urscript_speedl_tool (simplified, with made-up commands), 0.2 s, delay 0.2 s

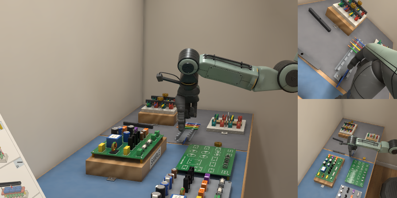R 132 398 1413, -2 99 -15, 16 16 97, 55, tips 20 5 149, 20 105 150, 8 53 90, -13 48 80. Base. Camera 1320, 0 21 98, 100 -2 0

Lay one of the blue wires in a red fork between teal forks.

speedl(in_tool([-0.006, -0.002, 0.006, -0.05, -0.07, -0.48]), a=5)
rq_move(187)
set_thumb([0.010, 0.038, -0.061])
set_index([0.011, -0.034, -0.032])
set_middle([0.000, 0.000, 0.000])
set_ring([0.000, 0.000, 0.000])
set_base([0.000, 0.000, 0.00])
